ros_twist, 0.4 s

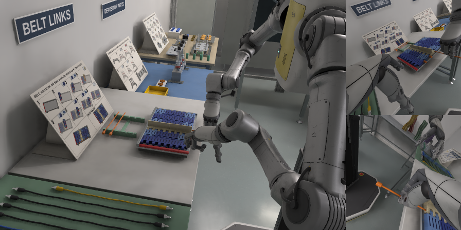R 311 -158 41, -3 0 -100, 5 100 0, 0, tips 17 41 134, 18 57 136, 7 48 72, -11 45 64. L 333 105 125, 0 -26 -97, -93 36 -10, 104, tips 9 10 133, 26 -110 135, 7 -113 135, -11 -44 71. Base. Camera 330 960 729, 13 -87 -48, -98 -18 6

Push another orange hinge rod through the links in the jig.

right_twist: {linear: {x: 0.108, y: 0.004, z: 0.000}, angular: {x: 0.00, y: 0.00, z: 0.00}}
right_gripper: {position: 0.000}
right_thumb: {thumb_x: 0.000, thumb_y: 0.000, thumb_z: 0.000}
right_index: {index_x: 0.000, index_y: 0.000, index_z: 0.000}
right_middle: {middle_x: 0.000, middle_y: 0.000, middle_z: 0.000}
right_ring: {ring_x: 0.000, ring_y: 0.000, ring_z: 0.000}
left_twist: {linear: {x: 0.000, y: 0.000, z: 0.000}, angular: {x: 0.00, y: 0.00, z: 0.00}}
left_gripper: {position: 0.104}
left_thumb: {thumb_x: 0.000, thumb_y: 0.000, thumb_z: 0.000}
left_index: {index_x: 0.000, index_y: 0.000, index_z: 0.000}
left_middle: {middle_x: 0.000, middle_y: 0.000, middle_z: 0.000}
left_ring: {ring_x: 0.000, ring_y: 0.000, ring_z: 0.000}
cmd_vel: {linear: {x: 0.000, y: 0.000}, angular: {z: 0.000}}
